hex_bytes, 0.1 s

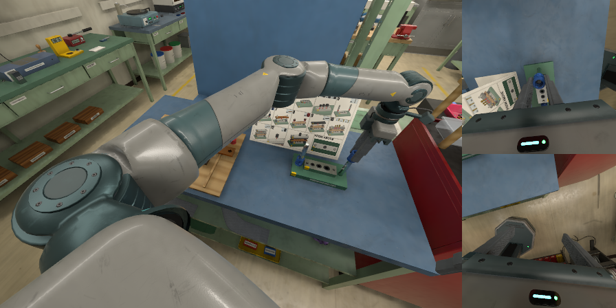R 465 406 17, 0 100 0, 74 0 -67, 128. L 455 491 429, 0 100 0, -34 0 -94, 30. Base. Head 42 48. Camera 639, 0 75 66, 100 0 0

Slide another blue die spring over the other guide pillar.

8008008008008008000007FF7FF8CF800800800FFF800800800800800
